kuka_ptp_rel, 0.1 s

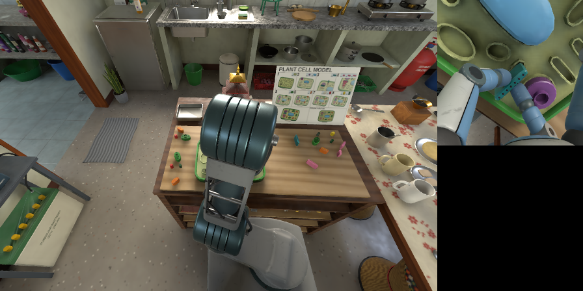R joints -69 87 8 137 -2 28 73, 406 71 72, 13 -1 -99, 0 -100 1, 6, tips 0 -11 157, 112 0 148, 0 14 157, -112 0 148. Torso joints 538. Base. Camera 13 163 742, 60 0 -80, 0 -100 0

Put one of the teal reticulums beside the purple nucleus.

PTP_REL {A1 -0.89, A2 0.83, A3 0.98, A4 -0.39, A5 0.02, A6 -0.63, A7 0.03}
GRIP(0.0)
